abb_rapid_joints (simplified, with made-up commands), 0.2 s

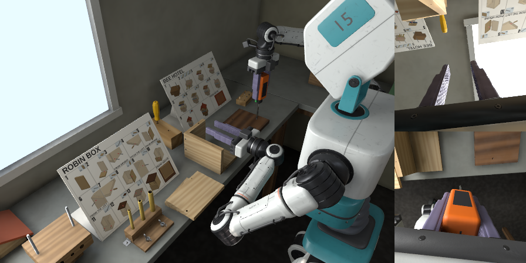R joints 112 43 -88 99 -71 104 72, 438 -202 313, -1 0 -100, -23 -97 0, 42. L joints 40 21 -78 126 135 91 -109, 502 39 261, 100 -2 1, 2 100 0, 44. Torso joints 378. Base. Camera -37 850 985, 48 -63 -61, -80 -60 -1
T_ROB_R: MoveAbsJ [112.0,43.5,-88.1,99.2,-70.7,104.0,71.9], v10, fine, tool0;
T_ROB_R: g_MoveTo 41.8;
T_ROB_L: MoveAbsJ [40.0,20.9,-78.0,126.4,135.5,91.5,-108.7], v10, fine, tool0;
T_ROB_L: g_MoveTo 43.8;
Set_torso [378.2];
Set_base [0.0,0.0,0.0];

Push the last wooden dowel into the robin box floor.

T_ROB_R: MoveAbsJ [112.1,43.5,-88.0,99.0,-70.7,104.1,71.7], v100, fine, tool0;
T_ROB_R: g_MoveTo 32.0;
T_ROB_L: MoveAbsJ [40.0,20.8,-78.0,126.2,135.5,91.5,-108.7], v150, fine, tool0;
Set_base [6.4,0.1,-2.3];
